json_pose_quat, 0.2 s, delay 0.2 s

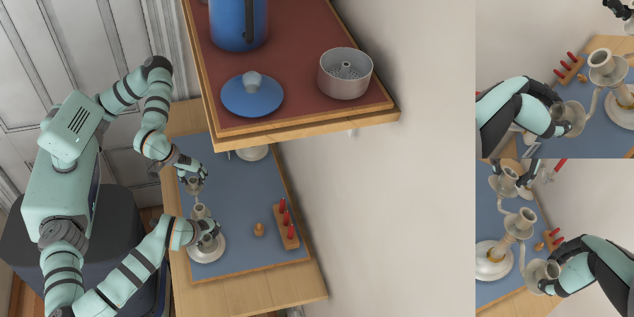R 483 -236 238, 0 0 -100, 76 64 0, 29, tips 13 19 104, 20 61 105, 6 60 106. L 445 -39 237, 0 0 -100, -100 -3 0, 28, tips 13 -19 104, 20 -60 105, 5 -60 105. Base. Camera 566 -798 1273, 1 63 -78, 100 -5 -3
{"right": {"position": [0.483, -0.236, 0.238], "rotation": [0.001, 0.422, 0.907, 0.002], "gripper": 0.029, "thumb": [0.013, 0.019, 0.104], "index": [0.020, 0.061, 0.105], "middle": [0.006, 0.060, 0.106]}, "left": {"position": [0.445, -0.039, 0.237], "rotation": [0.000, -0.717, 0.697, 0.002], "gripper": 0.028, "thumb": [0.013, -0.019, 0.104], "index": [0.020, -0.060, 0.105], "middle": [0.005, -0.060, 0.105]}, "base": [0.000, 0.000, 0.000]}

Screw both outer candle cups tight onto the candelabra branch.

{"right": {"position": [0.484, -0.232, 0.238], "rotation": [-0.002, 0.658, 0.753, 0.000], "gripper": 0.012, "thumb": [0.013, 0.023, 0.104], "index": [0.020, 0.056, 0.105], "middle": [0.006, 0.056, 0.104]}, "left": {"position": [0.445, -0.037, 0.237], "rotation": [-0.003, -0.490, 0.872, 0.003], "gripper": 0.011, "thumb": [0.014, -0.027, 0.103], "index": [0.020, -0.055, 0.105], "middle": [0.005, -0.055, 0.104]}}
